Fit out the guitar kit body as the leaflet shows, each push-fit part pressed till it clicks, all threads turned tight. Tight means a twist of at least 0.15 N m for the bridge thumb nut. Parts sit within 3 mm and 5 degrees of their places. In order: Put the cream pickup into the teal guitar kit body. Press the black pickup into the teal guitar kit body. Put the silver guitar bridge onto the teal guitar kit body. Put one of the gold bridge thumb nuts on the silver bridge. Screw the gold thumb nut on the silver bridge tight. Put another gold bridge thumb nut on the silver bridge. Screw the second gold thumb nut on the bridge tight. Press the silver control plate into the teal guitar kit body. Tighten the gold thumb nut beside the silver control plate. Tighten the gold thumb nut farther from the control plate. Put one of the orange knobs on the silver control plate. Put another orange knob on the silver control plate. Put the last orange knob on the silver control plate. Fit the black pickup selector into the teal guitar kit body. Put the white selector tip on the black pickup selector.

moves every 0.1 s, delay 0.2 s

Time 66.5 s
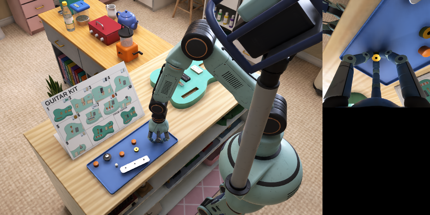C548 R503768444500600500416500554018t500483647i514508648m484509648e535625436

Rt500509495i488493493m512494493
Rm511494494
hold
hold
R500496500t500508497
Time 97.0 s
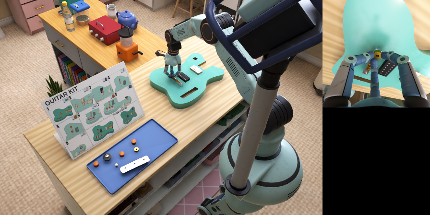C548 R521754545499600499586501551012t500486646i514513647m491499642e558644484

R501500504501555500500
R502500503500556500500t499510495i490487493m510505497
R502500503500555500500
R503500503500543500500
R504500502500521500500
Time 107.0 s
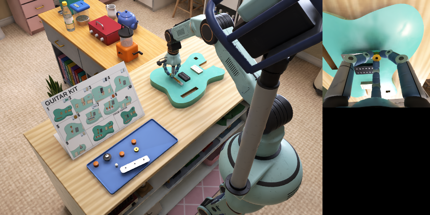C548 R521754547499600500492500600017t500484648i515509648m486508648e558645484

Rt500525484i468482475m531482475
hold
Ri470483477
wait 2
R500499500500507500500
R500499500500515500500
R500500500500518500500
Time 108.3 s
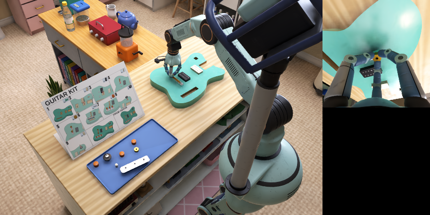C548 R521755547500600500523500597014t500486646i516504646m489511646e558645484

R500499500500509500500i465492477m526476476
hold
R500499500500501500500i465493477m525475476
hold
Ri465494477m525474476
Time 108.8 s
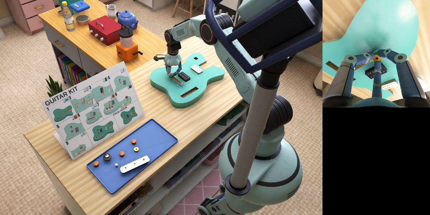C548 R521755547500600500542500591014t500487646i515503646m489511646e558645484

hold
hold
Ri464494477m525474476
R501498500
hold
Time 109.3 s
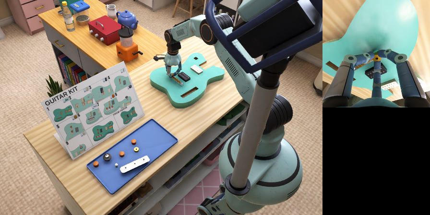C548 R521755547500600500542500591014t500486646i515504646m488510646e558645484

Ri464495477m525473476
hold
hold
R501499500500506500500
R501499500500512500500
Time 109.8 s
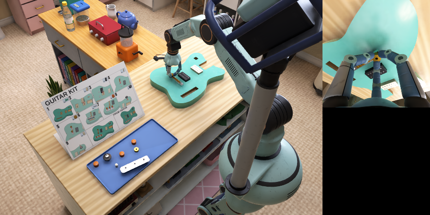C548 R520755547500600500542500591014t500486646i514506646m487509647e558645484

R501499499500515500500
R501499500500515500500t501522487i464496477m526473475
R501499500500514501500
R501499500500512501500t501522487i463498477m525470474
R501499500500508500500
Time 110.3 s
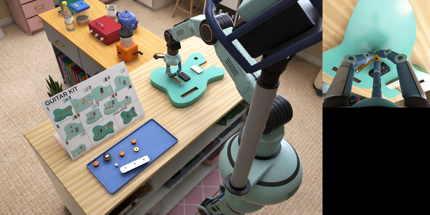C548 R520755547500600500558500581014t500486646i515504646m488511647e558645484

Rt501522487i463500477m523468474
hold
Rt501522487i463501477m523467473
R502499499500500501500t501517491i470500484m521474480
R502499499500491501500t500506497i490498496m508491495
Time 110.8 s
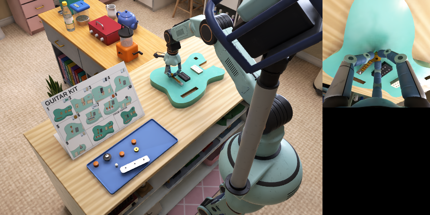C548 R520755547500600500566500575014t500486646i515504646m488512647e558645484

R502499500499480500500t500499500i501500500m499501500
R502499500500474500500t500497500i502502500m497502500
R501499500500473500500t500495500i504503500m496503500
R501499500500473500500t500493500i505506500m493502500
R500500500500474500500t500493500i503506500m494500500
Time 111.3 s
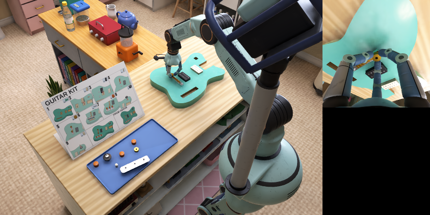C548 R521755547500600500540500592020t500483646i518505647m487513647e558645484

R500500500500473500500t500496500m496499500
R500501499500474500500i500502500
R500501500500485500500m499499500
R500500500500495500500
hold
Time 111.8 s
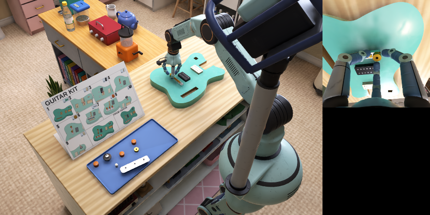C548 R521755547499600500493500600031t500476646i521511647m480513647e558645484

hold
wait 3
R500501500
hold
hold
hold
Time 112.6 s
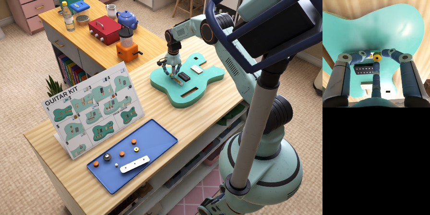C548 R521755547499600500492500600031t500476646i521511647m480512647e558645484

Rt500504501i495498500m505497500
hold
Rt500505500i495498500m505497500
Rt500501500i495497500m505497500
Rt500500499i495497500m503498500
Rt500508497i492495496m508495496
Rt500518492i482490489m518489488
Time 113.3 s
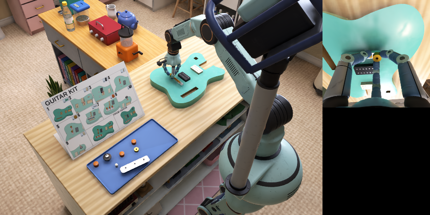C548 R521755547499600500492500600022t500479648i516509647m484509648e558645484

Rt500525487i473484479m528484479
Rt500522487i471483477m530484477
hold
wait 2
R501499500500507500500m531486478
R501499500500515500500
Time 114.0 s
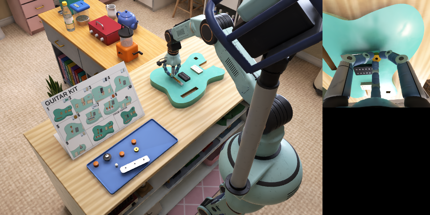C548 R521755547499600500492500600014t500485645i513508646m485506646e558645484

R500499500500518500500
R499499499500518500500t500518490i473487482m526488482
R499499500500517500500t500513493i477492487m519490487
R499499500500517500500t500515492i473491483m521487485
R499499500500517500500t500518490i469490480m523484482
